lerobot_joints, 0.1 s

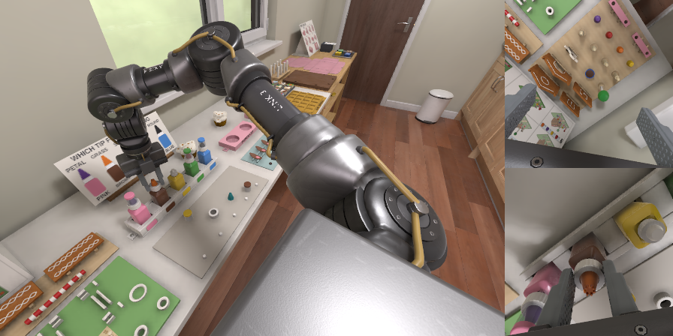R joints 109 22 -119 82 -71 21 -16, 600 -229 103, 0 0 -100, -25 -97 0, 31. L joints 156 37 -132 115 -75 46 -159, 421 321 332, 0 0 -100, -72 69 1, 110. Torso joints 676. Base. Camera 101 -66 553, 45 -59 -67, -79 -61 0
{"right_j1.pos": 109.4, "right_j2.pos": 21.8, "right_j3.pos": -118.6, "right_j4.pos": 82.0, "right_j5.pos": -71.5, "right_j6.pos": 20.6, "right_j7.pos": -16.5, "right_grip.pos": 28, "left_j1.pos": 156.1, "left_j2.pos": 37.1, "left_j3.pos": -132.3, "left_j4.pos": 115.1, "left_j5.pos": -74.8, "left_j6.pos": 46.0, "left_j7.pos": -159.0, "left_grip.pos": 100, "t1.pos": 676.4, "forward.pos": 0.0, "left.pos": 0.0, "turn_left.pos": 0.0}

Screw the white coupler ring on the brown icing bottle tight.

{"right_j1.pos": 108.4, "right_j2.pos": 22.0, "right_j3.pos": -116.7, "right_j4.pos": 81.6, "right_j5.pos": -73.1, "right_j6.pos": 19.6, "right_j7.pos": 16.5, "right_grip.pos": 23, "left_j1.pos": 156.1, "left_j2.pos": 37.1, "left_j3.pos": -132.3, "left_j4.pos": 115.0, "left_j5.pos": -74.9, "left_j6.pos": 46.1, "left_j7.pos": -159.2, "left_grip.pos": 100, "t1.pos": 675.7, "forward.pos": -0.1, "left.pos": 0.0, "turn_left.pos": 0.0}
